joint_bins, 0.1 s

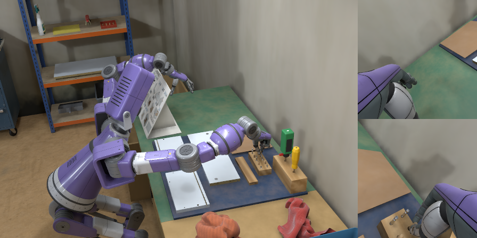R joints 137 26 -83 46 93 -64 -8, 762 -171 914, 5 3 -100, 89 45 5, 0, tips 14 36 124, 16 54 125, 7 44 64, -10 42 56. L joints 35 114 26 105 105 -70 25, 503 364 1013, 0 0 -100, -100 1 0, 96, tips 15 12 123, 21 -106 124, 4 -106 125, -13 -107 122. Torso joints 223. Base. Camera 135 -1660 1999, 14 86 -49, 98 -20 -6

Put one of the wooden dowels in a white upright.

133 124 130 121 128 122 125 0 128 128 128 128 128 128 128 128 128 128 128 128 128 128 128 128 128 128 128 255 128 128 128 128 128 128 128 128 128 128 128 128 128 128 128 128
